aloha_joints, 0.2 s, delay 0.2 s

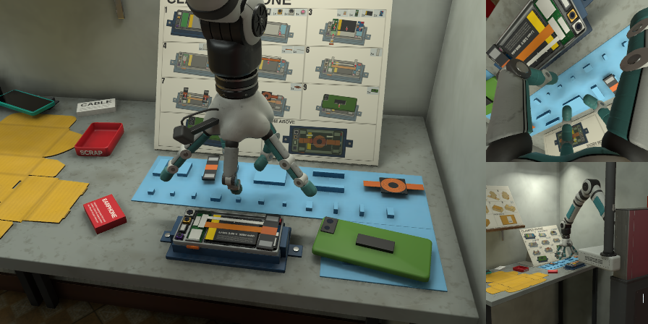R joints 2 36 103 0 41 -15, 595 -23 61, 0 -1 -100, 98 22 0, 58, tips 0 -36 138, 113 -37 129, 22 30 139, -22 30 139, -111 -36 131. Torso joints 689. Base. Camera 81 -281 485, 74 37 -57, 42 -91 -4
[0.042, 0.636, 1.794, -0.007, 0.713, -0.254, 0.37, 0.000, -0.036, 0.138, 0.113, -0.037, 0.129, 0.022, 0.030, 0.139, -0.022, 0.030, 0.139, -0.111, -0.036, 0.131, 0.689, 0.000, 0.000, 0.000]

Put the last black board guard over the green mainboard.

[-0.095, 0.710, 1.685, 0.001, 0.743, -0.220, 0.34, 0.000, -0.034, 0.136, 0.114, -0.037, 0.129, 0.021, 0.029, 0.136, -0.021, 0.029, 0.137, -0.113, -0.037, 0.129, 0.689, 0.000, 0.000, 0.000]
